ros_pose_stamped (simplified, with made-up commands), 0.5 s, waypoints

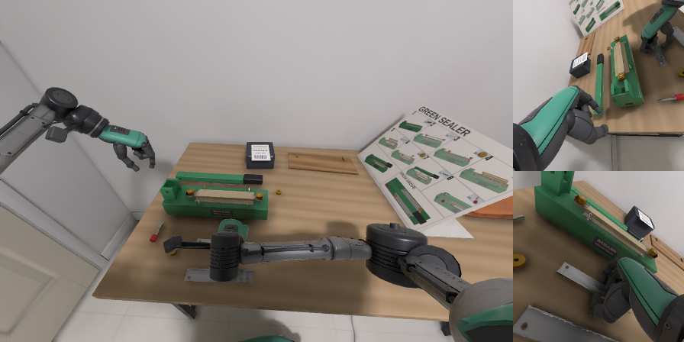R 392 20 -4, 2 10 -99, 97 -22 0, 12, tips 17 27 106, 17 66 108, 7 44 71, -10 40 63, -21 39 56. L 616 253 143, 0 0 -100, -20 98 0, 14, tips 15 -26 124, 15 -67 126, 6 -44 75, -10 -40 66, -21 -39 60. Base. Head -10 33. Camera 149 -15 490, 74 -15 -66, -17 -98 2
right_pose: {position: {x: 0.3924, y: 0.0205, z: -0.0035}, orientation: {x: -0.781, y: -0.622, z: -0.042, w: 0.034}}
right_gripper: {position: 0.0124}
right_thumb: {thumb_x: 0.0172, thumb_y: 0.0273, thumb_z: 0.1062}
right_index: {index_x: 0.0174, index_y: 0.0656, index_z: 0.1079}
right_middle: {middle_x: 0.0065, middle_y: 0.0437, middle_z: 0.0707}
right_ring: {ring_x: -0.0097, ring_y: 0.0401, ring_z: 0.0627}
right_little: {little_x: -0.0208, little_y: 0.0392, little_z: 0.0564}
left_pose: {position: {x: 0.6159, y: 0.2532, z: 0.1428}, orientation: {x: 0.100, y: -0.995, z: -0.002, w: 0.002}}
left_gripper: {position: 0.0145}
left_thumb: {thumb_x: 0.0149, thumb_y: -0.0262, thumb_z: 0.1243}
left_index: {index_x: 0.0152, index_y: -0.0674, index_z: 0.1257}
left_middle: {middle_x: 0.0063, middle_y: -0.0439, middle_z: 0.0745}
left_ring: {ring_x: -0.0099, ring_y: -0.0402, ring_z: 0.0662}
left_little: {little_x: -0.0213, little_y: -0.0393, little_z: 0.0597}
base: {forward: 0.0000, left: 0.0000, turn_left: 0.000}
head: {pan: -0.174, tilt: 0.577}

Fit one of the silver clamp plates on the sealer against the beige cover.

right_pose: {position: {x: 0.4004, y: 0.0204, z: 0.0292}, orientation: {x: -0.782, y: -0.621, z: -0.039, w: 0.037}}
right_gripper: {position: 0.0000}
right_thumb: {thumb_x: 0.0172, thumb_y: 0.0311, thumb_z: 0.1049}
right_index: {index_x: 0.0185, index_y: 0.0601, index_z: 0.1063}
right_middle: {middle_x: 0.0066, middle_y: 0.0437, middle_z: 0.0648}
right_ring: {ring_x: -0.0096, ring_y: 0.0410, ring_z: 0.0573}
right_little: {little_x: -0.0211, little_y: 0.0406, little_z: 0.0523}
left_pose: {position: {x: 0.6160, y: 0.2532, z: 0.1427}, orientation: {x: 0.100, y: -0.995, z: -0.002, w: 0.002}}
left_gripper: {position: 0.0146}
left_thumb: {thumb_x: 0.0150, thumb_y: -0.0260, thumb_z: 0.1243}
left_index: {index_x: 0.0151, index_y: -0.0677, index_z: 0.1257}
left_middle: {middle_x: 0.0062, middle_y: -0.0439, middle_z: 0.0744}
left_ring: {ring_x: -0.0099, ring_y: -0.0402, ring_z: 0.0668}
left_little: {little_x: -0.0206, little_y: -0.0393, little_z: 0.0598}
